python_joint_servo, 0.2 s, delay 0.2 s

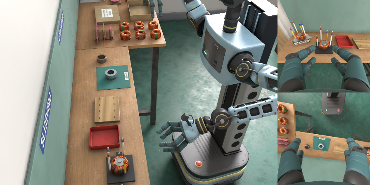R joints -24 146 68 82 -39 114 139, 372 -175 1192, 0 0 -100, 0 100 0, 112, tips 19 -66 131, 19 66 131, -19 66 131, -19 -66 131. L joints 31 117 -43 124 69 -7 128, 516 406 964, 89 -16 -42, -18 -98 1, 40, tips 19 28 131, 19 -28 131, -19 -29 131, -19 28 131. Torso joints 561. Base. Camera 792 1031 1817, -21 -71 -67, -96 29 -1
right.servo_j([-0.425, 2.556, 1.181, 1.426, -0.679, 1.998, 2.421])
right.gripper.move(0.112)
right.move_thumb(0.019, -0.066, 0.131)
right.move_index(0.019, 0.066, 0.131)
right.move_middle(-0.019, 0.066, 0.131)
right.move_ring(-0.019, -0.066, 0.131)
left.servo_j([0.545, 2.047, -0.749, 2.167, 1.206, -0.120, 2.237])
left.gripper.move(0.040)
left.move_thumb(0.019, 0.028, 0.131)
left.move_index(0.019, -0.028, 0.131)
left.move_middle(-0.019, -0.029, 0.131)
left.move_ring(-0.019, 0.028, 0.131)
torso.move(0.561)
base.move(0.000, 0.000, 0.000)

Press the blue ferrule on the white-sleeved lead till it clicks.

finish()
